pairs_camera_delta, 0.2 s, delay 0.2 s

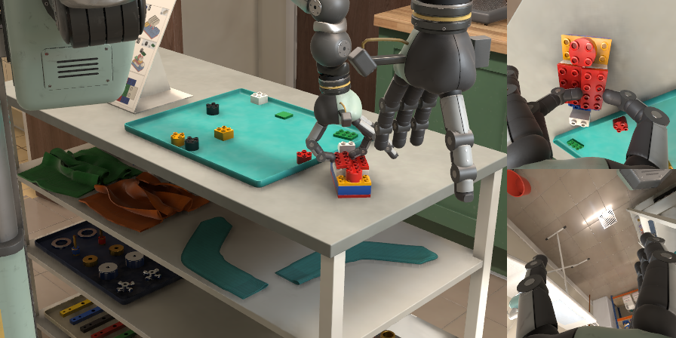R 192 -12 910, 1 91 40, -29 -38 88, 126, tips 0 -75 145, 23 74 147, 0 74 147, -23 74 147. L 178 -18 1649, 14 91 40, -99 14 3, 25, tips 0 24 129, 23 -97 134, 0 -19 131, -23 -99 132. Base. Camera 702, -1 -92 -40

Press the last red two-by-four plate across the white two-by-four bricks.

R: position x=+0 y=+0 z=+0 | L: position x=+0 y=+0 z=+1 rotation rx=+0.0 ry=-0.1 rz=+0.0 grip=-15 thumb thumb_x=+0 thumb_y=-1 thumb_z=-1 index index_x=+0 index_y=+2 index_z=+2 middle middle_x=+0 middle_y=+3 middle_z=-1 ring ring_x=+0 ring_y=+3 ring_z=+2 | base forward=+0 left=+0 turn_left=+0.0
